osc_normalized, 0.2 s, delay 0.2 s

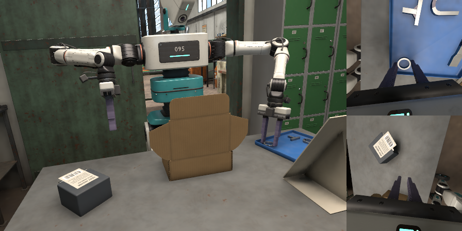R 399 -345 182, 27 0 -96, -96 2 -27, 22. L 408 335 21, 8 -16 -99, 89 45 0, 47. Base. Camera 1277 -293 460, -94 20 -28, 23 97 -6

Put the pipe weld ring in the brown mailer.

[0.000, 0.000, 0.000, 0.000, 0.000, 0.000, 0.65, 0.000, -0.001, 0.105, 0.000, 0.000, 0.000, 0.42, 0.000, 0.000, 0.000]
